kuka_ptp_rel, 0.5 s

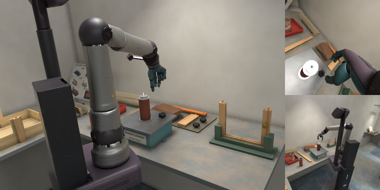R joints -92 -4 -61 109 7 37 -15, 421 244 1076, -1 1 -100, 75 66 0, 57, tips 15 11 124, 24 83 126, 7 82 125, -10 40 66, -21 39 59. Torso joints 618. Base. Camera -180 -762 1427, 44 84 -32, 87 -49 -9

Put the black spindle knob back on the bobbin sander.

PTP_REL {A1 22.24, A2 15.39, A3 7.75, A4 -0.64, A5 36.05, A6 13.29, A7 -49.45}
GRIP(56.9)
